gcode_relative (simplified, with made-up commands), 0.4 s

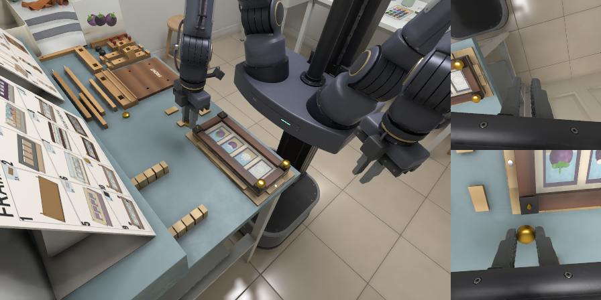R 417 -125 85, 13 0 -99, 0 100 0, 24. L 305 329 215, 1 0 -100, 35 94 0, 13. Base. Camera 742 344 634, -47 -44 -77, -74 67 7

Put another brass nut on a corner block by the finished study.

T1 G91 G1 X-9.5 Y5.8 Z0.8 A0.0 B0.0 C0.0 S13.0
